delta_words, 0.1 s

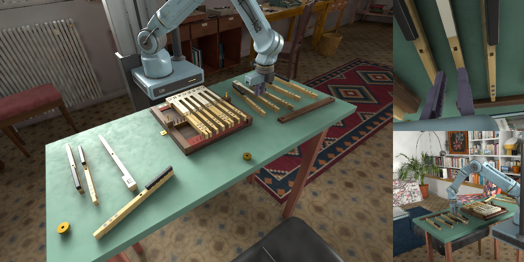R 240 430 766, -1 100 0, 89 0 46, 19. Base. Camera 479, -5 63 78, 100 8 0

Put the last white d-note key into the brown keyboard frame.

R right 9 down 14 away 4 B500500500
